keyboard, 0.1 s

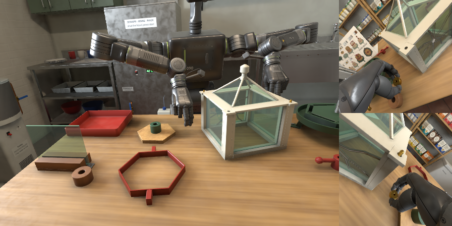R 47 350 722, 0 100 0, 14 0 -99, 19, tips 16 29 124, 24 63 126, 6 63 125, -10 43 56, -22 42 51. L 403 299 790, 0 100 1, 6 -1 100, 19, tips 15 -30 124, 24 -63 125, 6 -63 125, -10 -43 56, -22 -42 51. Base. Camera 399, -3 39 92, 100 7 0

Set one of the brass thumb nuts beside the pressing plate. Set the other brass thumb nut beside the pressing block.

R> f5 e1 x15 L> f14 e4 x15
